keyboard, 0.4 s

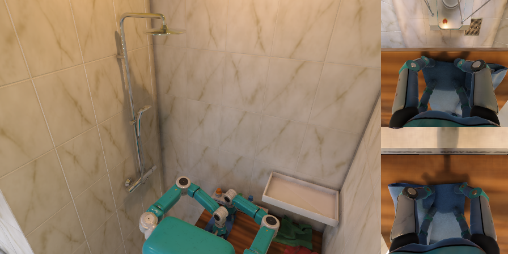R 261 1336 1135, 5 99 13, 29 11 -95, 53, tips 0 -33 123, 33 0 124, 0 33 123, -33 0 123. L 173 1337 964, 1 100 0, -96 1 -28, 53, tips 0 33 123, 33 0 123, 0 -33 123, -33 0 123. Base. Camera 1357, 0 49 87, 100 0 0

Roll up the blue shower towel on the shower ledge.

R> f3 L> f4
